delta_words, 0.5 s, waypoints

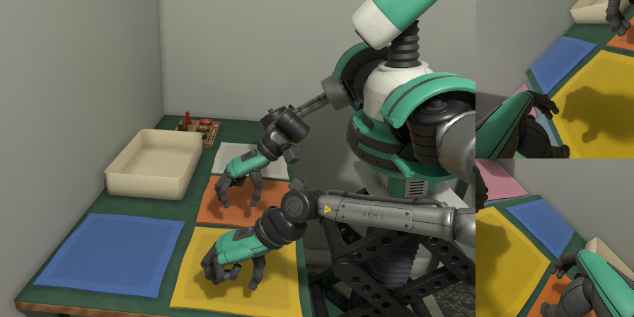R 25 472 735, -3 100 2, -100 -3 -7, 49, tips 15 15 124, 24 79 125, 6 79 125, -10 40 66, -22 39 60. L 17 493 503, -1 100 -1, 97 1 -25, 53, tips 15 -13 125, 24 -82 125, 6 -81 125, -10 -40 66, -21 -39 60. Base. Camera 557, 2 44 90, 100 -4 0

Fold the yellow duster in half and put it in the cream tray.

R right 10 down 28 near 37 tipright 1 close 1t500500500i500499500m500499500r500500500l500500500 L right 2 down 8 near 3 close 4t500499500i500504500m501502500r500500499l500500500
